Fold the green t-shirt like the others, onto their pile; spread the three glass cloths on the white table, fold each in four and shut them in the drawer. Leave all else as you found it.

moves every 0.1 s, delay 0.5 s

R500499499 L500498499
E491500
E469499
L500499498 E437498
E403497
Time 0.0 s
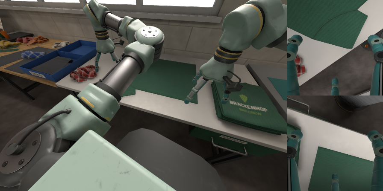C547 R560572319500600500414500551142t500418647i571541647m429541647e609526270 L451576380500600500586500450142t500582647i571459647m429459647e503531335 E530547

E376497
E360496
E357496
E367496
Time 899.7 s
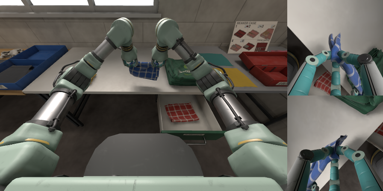C549 R521583388497590544499544410004t500487646i508504647m493502648e570565323 L481583388504590544500456590004t500514645i507496647m492498647e431563324 E500549

R516498482501500500500 L515498482501500500500
R521498478 L520498477501500499500
R524498475501500500500 L524498475
R526498474 L526498474501500499500
R527499474501500500500 L527498475501500499500
R528499475 L527499475
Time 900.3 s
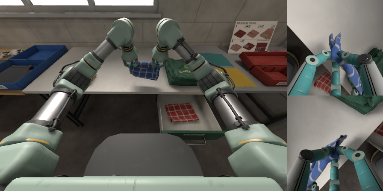C549 R522583387497590544499544410004t500487646i508504647m493502648e571565323 L482583387504590544500456590004t500514645i507496647m492498647e431563323 E500549

R528499477 L528499476501500499500
R529498478e530503486 L528498477501500499500
R529498479501500500500e529504485 L529498478501500499500
R530498480e528505484 L530498480501500498500
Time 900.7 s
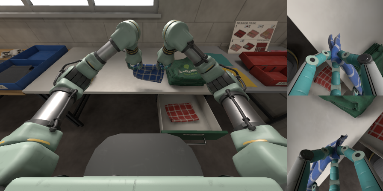C549 R530583379497589545499545411004t500487646i508504647m493502648e584565319 L490583379504589545499455589004t500514645i507496647m492498647e432561324 E500549

R531498481e528505483 L531499481
R532498483501500499500 L532498483501500498500
R533499485501500499500 L532499484502501499500e528501501
R533499486502500499500 L532499486e529503500
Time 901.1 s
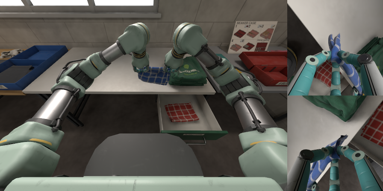C549 R538583373497589546499546411004t500487646i508504647m493502648e593565316 L498583373505589546499454589004t500514645i507496647m492498647e435560325 E500549

R533500487 L533500487502500499500
R533500488502501499500 L533500488502500499500
R533501488 L533501488502500499500
R534500489501500498500 L533501488502500499500
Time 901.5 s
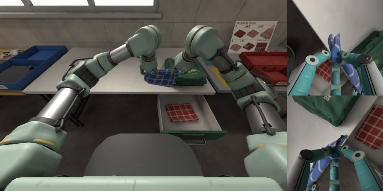C549 R548583367497588547499547412004t500487646i508504647m493502648e603567310 L508583367506588547498453588004t500514645i507496647m492498647e441558325 E500549

R533501489501500498500 L533501489
R534501490502500499500e519512477 L533502490502500499500
R534503490502500499500e517514477 L533503490502501499500
R534503491502500499500 L533503491502501498500
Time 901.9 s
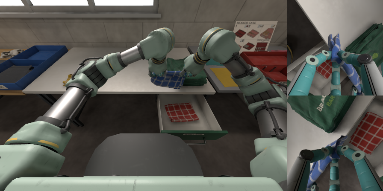C549 R559583363497587549499549413004t500487646i508504647m493502648e611568304 L519583363507587548498452587004t500514645i507496647m492498647e450557325 E500549

R534504492503501498500 L533505491503501498500e533510492
R533507493503501498500 L533507493503500498500e532514490
R529513496 L530513495503500499500
R526519498502500499500 L525518498503500499500
